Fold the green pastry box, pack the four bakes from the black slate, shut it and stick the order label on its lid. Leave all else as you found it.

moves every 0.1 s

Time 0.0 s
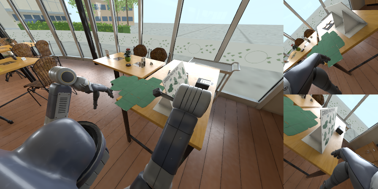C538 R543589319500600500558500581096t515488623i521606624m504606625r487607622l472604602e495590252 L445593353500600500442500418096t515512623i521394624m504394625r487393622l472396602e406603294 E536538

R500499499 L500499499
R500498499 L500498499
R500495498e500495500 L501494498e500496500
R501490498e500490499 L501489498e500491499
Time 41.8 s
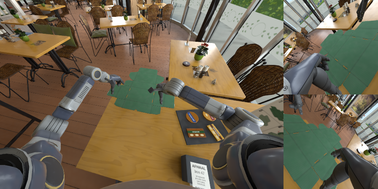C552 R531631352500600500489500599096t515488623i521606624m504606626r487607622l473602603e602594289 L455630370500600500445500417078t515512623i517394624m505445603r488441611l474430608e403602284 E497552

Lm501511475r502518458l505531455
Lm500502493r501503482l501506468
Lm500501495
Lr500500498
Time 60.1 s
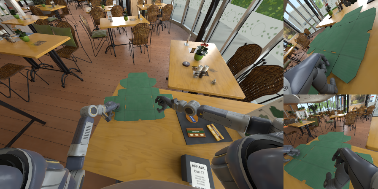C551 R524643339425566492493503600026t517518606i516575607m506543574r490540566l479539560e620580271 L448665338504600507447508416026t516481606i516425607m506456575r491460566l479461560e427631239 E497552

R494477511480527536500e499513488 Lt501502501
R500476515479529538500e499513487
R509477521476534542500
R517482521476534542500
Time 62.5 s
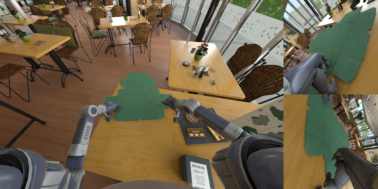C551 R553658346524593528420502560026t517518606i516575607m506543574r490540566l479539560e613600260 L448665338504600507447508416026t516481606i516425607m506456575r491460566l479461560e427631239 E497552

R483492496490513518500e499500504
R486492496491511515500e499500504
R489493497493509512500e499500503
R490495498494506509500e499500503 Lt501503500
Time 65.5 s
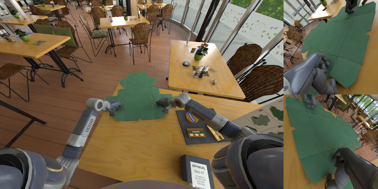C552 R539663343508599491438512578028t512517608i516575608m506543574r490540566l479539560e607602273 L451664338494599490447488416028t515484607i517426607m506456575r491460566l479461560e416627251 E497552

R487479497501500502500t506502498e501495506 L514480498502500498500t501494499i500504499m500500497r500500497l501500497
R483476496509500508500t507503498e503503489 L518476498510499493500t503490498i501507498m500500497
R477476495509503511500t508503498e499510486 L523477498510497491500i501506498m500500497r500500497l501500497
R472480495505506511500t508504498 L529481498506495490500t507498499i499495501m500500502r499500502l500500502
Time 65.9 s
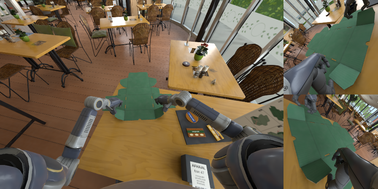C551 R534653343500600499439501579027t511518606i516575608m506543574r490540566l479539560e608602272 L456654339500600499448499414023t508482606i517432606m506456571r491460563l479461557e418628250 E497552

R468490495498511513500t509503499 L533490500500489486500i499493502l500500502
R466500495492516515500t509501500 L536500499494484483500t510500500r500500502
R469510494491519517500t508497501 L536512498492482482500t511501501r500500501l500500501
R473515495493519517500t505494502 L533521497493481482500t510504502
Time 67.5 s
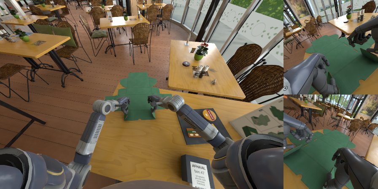C552 R515645340469595495472496596026t515518607i516576608m506543574r490540566l479539560e595616266 L476646338532595498482504402026t515482607i516425607m506456574r490460566l479461560e428631247 E497552

R525475512504492492500 L473474510503508509500t501500500
R536485519505489492500 L462486514504511508500
R544493523505488493500e525473503 L455494517504511507500
R545499523505488493500e522475499 L452499519504511507500
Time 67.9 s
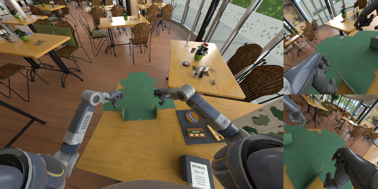C552 R530637348482598497457495590026t516518607i516576608m506543574r490540566l479539560e605606271 L460639344519598499467506406026t516482607i516425607m506456574r490460566l479461560e414625256 E497552

R545505524505489494500e515482498 L452505520505511507500
R544511524505491494500e510488499 L453511519505510506500
R542517524505493495500e505494500 L455518519504507505500
R540522523504495496500 L458523519503505504500
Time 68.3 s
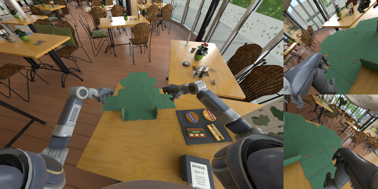C552 R548641358490599502445493583026t516518607i516576608m506543574r490540566l479539560e610600270 L441642352511599503454508412026t516482607i516425607m506456574r490460566l479461560e406620258 E497552

R537526522503496497500 L462526518502504504500
R532526520503496497500 L466525516503503504500
R524520515502497497500 L474520512503502503500
R516513509502498498500 L483514507502502502500
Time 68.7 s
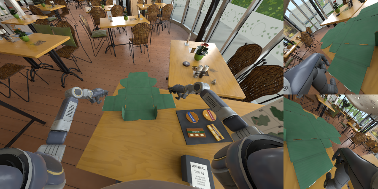C552 R565653368494600505439492579026t516518607i516576608m506543574r490540566l479539560e608601272 L424654361506600506448508415026t516482607i516425607m506456574r490460566l479461560e404617260 E497552

R508506503 L491506503
hold
hold
hold
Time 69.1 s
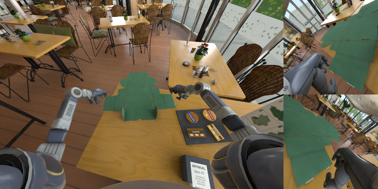C552 R567655370495600506438492578026t516518607i516576608m506543574r490540566l479539560e607602273 L421656362505600507447508416026t516482607i516425607m506456574r490460566l479461560e404617261 E497552

R500508500 L501507501
R500516500500501500500e496503502 L501514502e500498504
R500518500 L501515503499501501500e500498505
R500516499500501499500 L500513502e502500505
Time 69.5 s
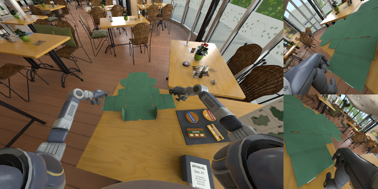C552 R567661370495600506439492579026t516518607i516576608m506543574r490540566l479539560e606603273 L422661363504600506447507416026t516482607i516425607m506456574r490460566l479461560e404616262 E497552

R500513499 L501511500e502501503
R499509499500500500500 L501508499
R496504499 L504504500
R492501498 L508501500
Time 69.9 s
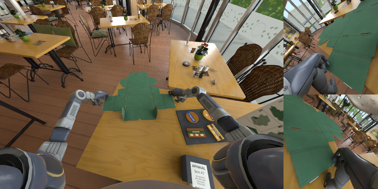C552 R566664370495600506440492579026t516518607i516575608m506543574r490540566l479539560e605605273 L422665364504600506447507416026t516482607i516425607m506456574r490460566l479461560e405617263 E497552

R490501498 L510500500
R491501499 L508500499
R493501499 L506500499
R494501498
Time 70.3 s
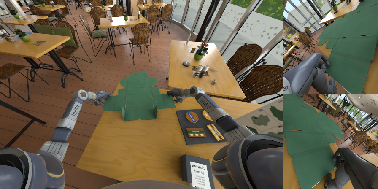C552 R564664370496600506440493579027t514518607i516575608m506543574r490540566l479539560e604605274 L425665364504600506446507416027t514482607i516425607m506456574r490460566l479461560e406618263 E497552

R494498498t503501500 L505497500t503499499
R493493498t504501500 L506493500t504498499
R492488499t506502499 L508488499t505498499
R490485498 L509484498t507498499
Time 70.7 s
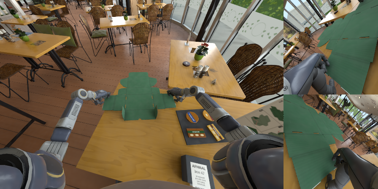C552 R563662370496600506439493579028t512517608i516576608m506543574r490540566l479539560e605604273 L426662364503600506446507416027t512483607i516425607m506456574r490460566l479461560e405617263 E497552

R487481497t508503498 L512481499
R483479497t509504498 L517479499t509497498
R477479498e503491508 L523478500t510497498
R471480498t510504498e502491510 L529481500t511497498
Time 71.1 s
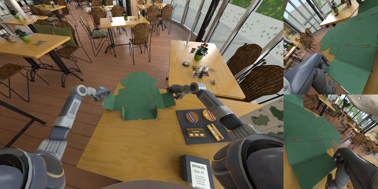C551 R561654370497600507439493579027t511517607i516576608m506543574r490540566l479539560e607601276 L428654364503600507446507416027t511482606i516425607m506456574r490460566l479461560e404616265 E497552

R466485497t511504498e498495511 L534487500t511497499
R463492498 L536494501t511499499
R464500499t509501500 L534502501
R469504498t507498501 L529506501t506503501e506503504
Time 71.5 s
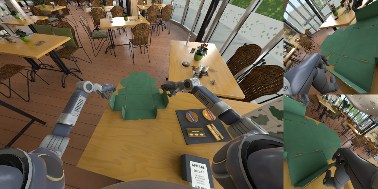C551 R546645370495600506439492579022t522523604i516576608m506543574r490540566l479539560e606598281 L443646366504600506446507416021t522476604i516425607m506456574r490460566l479461560e405615270 E497552

R476503497t503497502 L523503499t502505502
R482498498t502495502 L515497500t500507503
R490488504t500494502 L508487507t499505502
R497481514500500500500t498496502 L501482517500500500500t498503501
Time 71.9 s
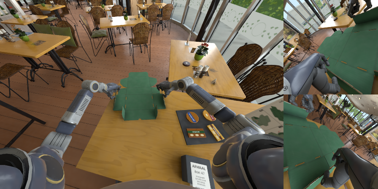C552 R539645369496600505439493579025t525520605i516576608m506543574r490540566l479539560e603598284 L450645365504600505446506416026t523482606i516425607m506456574r490460566l479461560e406614272 E497552

R501487532499500499500t493498501e489482529 L495488533499500501500t497501501
R503497547499500498500t493500500e479481537 L492498546499500501500t496500500
R503506551499500498500t494501500e471486537 L492506550499500501500t495498500
R503513546499500499500e467491533 L493513545499500501500
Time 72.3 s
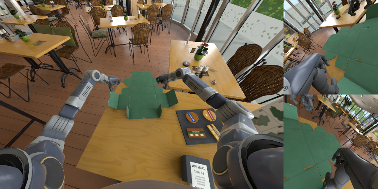C552 R540642388498600503439496579027t518518607i516576608m506543574r490540566l479539560e595591298 L447643384502600503446504416028t518483607i516425607m506456574r490460566l479461560e409603288 E497552

R502525529 L496525528
R501535512 L498535511
R501534502 L499534501
R500526499 L499525499
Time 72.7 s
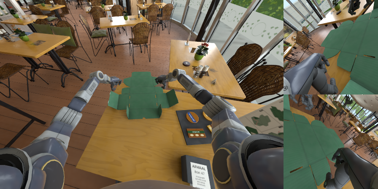C552 R540655396498600502439497579026t516518607i516576608m506543574r490540566l479539560e585594303 L446656392502600502446503416026t516482607i516425607m506456574r490460566l479461560e416601294 E497552

R500514499 L500514499
R500504499 L500504499
hold
hold
hold
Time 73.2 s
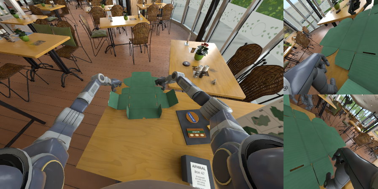C552 R540659397498600503439496579026t516518607i516576608m506543574r490540566l479539560e583596303 L446659392502600503446503416026t516482607i516425607m506456574r490460566l479461560e417603294 E497552

hold
R507503501 L507503502
R515507503499501500500 L515506505
R518508504 L518507506
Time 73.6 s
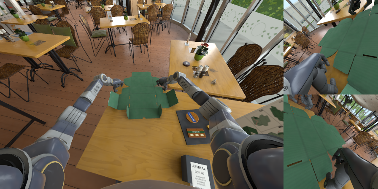C552 R545661398498600502440497580026t516518607i516576608m506543574r490540566l479539560e583596304 L450662394502600502446503416026t516482607i516425607m506456574r490460566l479461560e420602296 E497552

R516508504 L516508505
R510508501 L510508502
R503507499 L504508499
R497504498 L503505498
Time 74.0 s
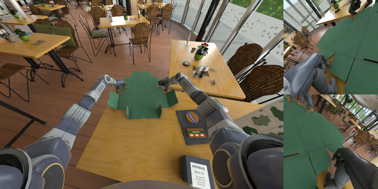C552 R548665399498600502440497580026t516518607i516576608m506543574r490540566l479539560e580596304 L454665396502600503446503416026t516482606i516425607m506456574r490460566l479461560e424602298 E497552

R493501498 L506502498
R491500499 L509502499
R491500499 L509502499
hold
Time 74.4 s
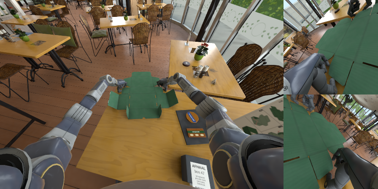C552 R545665399498600502440497580027t514518607i516576608m506543574r490540566l479539560e579596305 L456665396502600503446503416027t514482607i516425607m506456574r490460566l479461560e426601299 E497552

R496500499 L504501498t502499500
R496497499t503501500 L504498498t503499500
R494492499e503495501 L505494498t504499500
R493487498t504501499 L507488498e496496502
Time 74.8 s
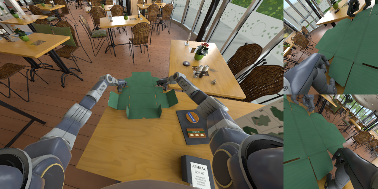C552 R545664399499600502440498580027t514517607i516576608m506543574r490540566l479539560e580596305 L457664396501600502446503416027t514482607i516425607m506456574r490460566l479461560e425601298 E497552

R492483498 L509484498t505498499
R488480498t506502499 L512480498
R483478498t506502499 L516478499t506498499
R476478498499502502500t507503499 L523478499499498498500t507498499
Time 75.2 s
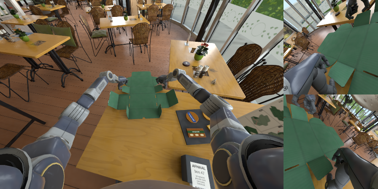C552 R541654399498600502440497580027t513517607i516576608m506543574r490540566l479539560e583593306 L461655397502600503446503416027t513482607i516425607m506456574r490460566l479461560e423599300 E497552

R470481498498505504500t508503499 L528481499498496496500t508498499
R465489497494511510500 L532489499495490491500t508498499
R465499497491516515500t508502499 L533497500492484486500
R470503498492519517500e492506500 L529500501493481483500t502499500
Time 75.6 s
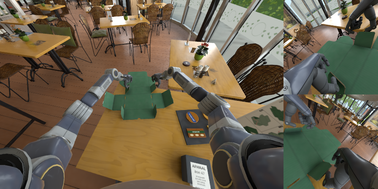C552 R527650398481598494456497590025t521520605i516576608m506543574r490540566l479539560e581592306 L475650396518598496463503407025t521480606i516425607m506456574r490460566l479461560e427598301 E497552

R472507495493519517500t501500500 L527506498495480482500t500500501
R476514494495517515500t496499501 L525514496496483484500t498500501
R480520496497513512500t495498501 L521520497497487487500t496501500
R485522498498507507500 L515522499499492493500t496501500
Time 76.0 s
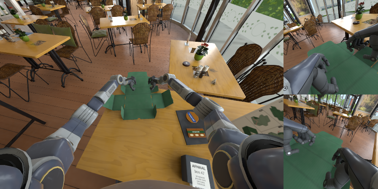C552 R516657397460592494478497598026t517519606i516576608m506543574r490540566l479539560e577598305 L486658396540592497486503401025t518481606i516425607m506456574r490460566l479461560e432604299 E497552

R490519499 L509520499
R495510499 L504511499
R499501498 L500501498
R505490498501500499500 L495490498501501501500
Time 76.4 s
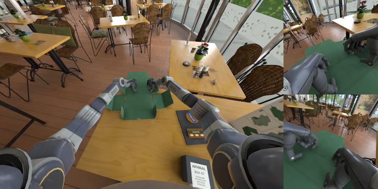C552 R515661397460591494479497598026t517518606i516576608m506543574r490540566l479539560e574600304 L487661396540592498487503401026t516481606i516425607m506456574r490460566l479461560e435605298 E497552

R509481498501499498500 L491481498501502502500e489494502
R510473499501497496500 L490473497500503503500
R510468498501497495500e514483505 L490468497500503505500
R508465497502496493500e515480506 L492465496501503507500
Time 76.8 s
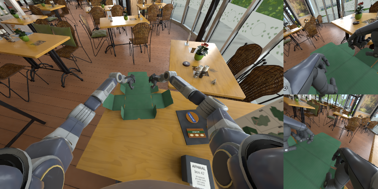C552 R519649396466594494475497597026t517518606i516576608m506543574r490540566l479539560e580596305 L483649395534594497483503402026t516481606i516425607m506456574r490460566l479461560e429603299 E497552

R505465496502496492500e512480506 L495465495502504508500
R503471496501497494500e507484505 L496471496501503506500
R502479497501498496500 L497479497500502504500
R501489498 L499489498
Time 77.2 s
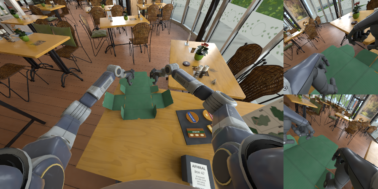C552 R521638396474596495471497596026t517518606i516576608m506543574r490540566l479539560e585588307 L481638394526596497478503402026t516481606i516425607m506456574r490460566l479461560e425598301 E497552

R500496499500500499500 L500497499500501501500
L500499499
hold
R502500499 L500501497
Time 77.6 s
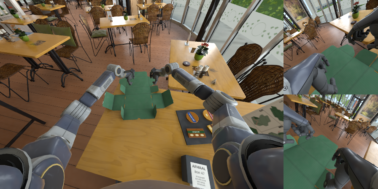C552 R521637396475597495471497596026t517518606i516576608m506543574r490540566l479539560e585588307 L481638394526597497478503403026t516481606i516425607m506456574r490460566l479461560e425598301 E497552

R510504500501503499500 L501508490500497500500
R521509503501508499500 L501518482500495500500
R532515505501513498500 L502530473499493500500
R539520507501515497500e507504493 L503536467498491500500
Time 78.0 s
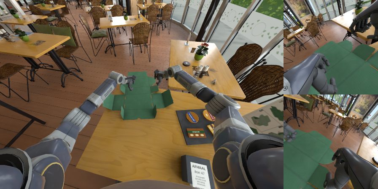C552 R532643398477597500485497599026t517518606i516576608m506543574r490540566l479539560e587590304 L482648385526597498487502401026t516481606i516425607m506456574r490460566l479461560e423605295 E497552

R531523505501512498500e503505495 L504533469498491500500
R519524503501508499500 L503527475499492500500
R509527501500504499500 L501523484
R501527500 L500520493e501505495
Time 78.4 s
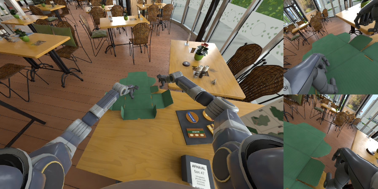C552 R540655400478598502495497600026t517518606i516576608m506543574r490540566l479539560e587593302 L483660377526597500496501400026t516481606i516425607m506456574r490460566l479461560e424615285 E497552

R498524500 L499518498e501501500
R497519499 L500515499
R494506498 L500508498
R490495498
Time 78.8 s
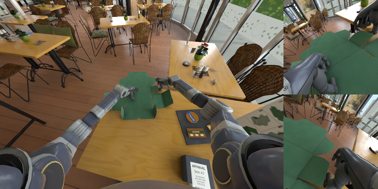C552 R538661400478598503495496600026t517518606i516576608m506543574r490540566l479539560e584596303 L483664377526597499496501400025t517480606i516425607m506456574r490460566l479461560e424615285 E497552

R488488499
R486485498500499501500 L500504499
R482485498500498503500 Lt500502501
R478486497500496505500e497495505 Lt499502501
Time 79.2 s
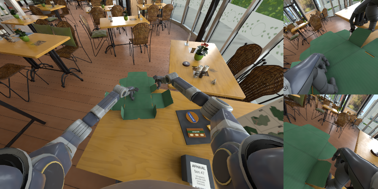C552 R531655400475597502493496600026t516518606i516576608m506543574r490540566l479539560e584595304 L483664377526597499496500400025t517481606i516425607m506456574r490460566l479461560e424615285 E497552

R475488496499495505500
R474491496499494505500
R472494496499494506500
R473498495499494507500
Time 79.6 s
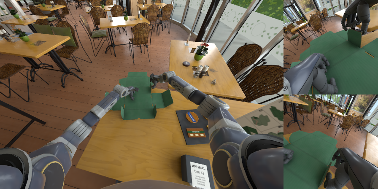C552 R519651398467594498484497599026t516518606i516576608m506543574r490540566l479539560e581594306 L483664377526597499496500400026t516481606i516425607m506456574r490460566l479461560e424615285 E497552

R473503495500495506500t501501500
R474507496500496505500
R476511496499497504500
R479515497499498503500
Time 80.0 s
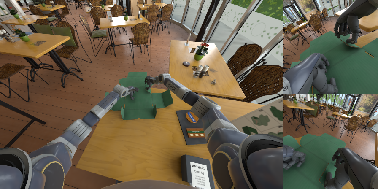C552 R508655396460592494478497598026t516519606i516576608m506543574r490540566l479539560e574597307 L483664377526597499496500400026t516481606i516425607m506456574r490460566l479461560e424615285 E497552

R484516498
R489516498t500499501 Lt499502501
R494509499
R500501499 L500503498
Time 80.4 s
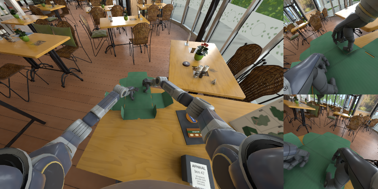C552 R504661396460591494478497597026t516519607i516576608m506543574r490540566l479539560e569600307 L483664377526597499496500400026t516481606i516425607m506456574r490460566l479461560e424615285 E497552

R506492499e507495501 L500495497
R511484499 L499485498
R512474497501501498500 L497474503501499500500
R510469493501502495500 L493469507501499500500t501499499
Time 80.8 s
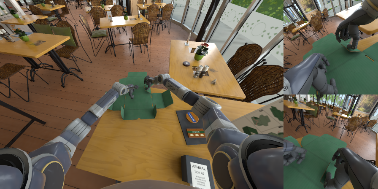C552 R508653395462592495479496598026t516518607i516576608m506543574r490540566l479539560e575597306 L482657377526597500497500400027t515483607i516425607m506456574r490460566l479461560e423614285 E497552

R505467488501502493500 L487464514502498500500
R498471482501503493500 L479462521502498500500e491481516
R490486475500503494500e509491501 L468470524502498500500e488481514
R484503470498503495500 L458481522501498500500e487485508
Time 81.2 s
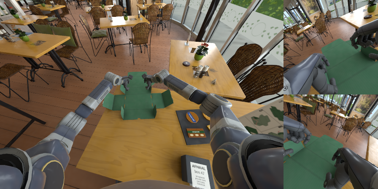C552 R507644387471596498483497599026t516518607i516576608m506543574r490540566l479539560e582592306 L470643387525597503500503400026t517482606i516425607m506456574r490460566l479461560e419607291 E497552

R483517471498503496500 L453491519501498500500e488488504
R486525475499503497500 L452498517501498501500
R491529483 L460506513
R496530490 L470512510500499500500
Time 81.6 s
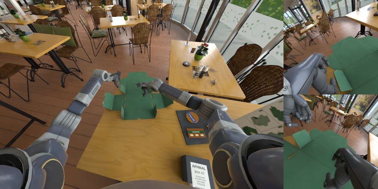C552 R502654378474597497487499599026t516518607i516576608m506543574r490540566l479539560e581597304 L453643394525597504502504400026t517482606i516425607m506456574r490460566l479461560e415604292 E497552

R500525495 L483519505
R501519497 L494525501
R500515498 L500525499
R500513499 L501519499
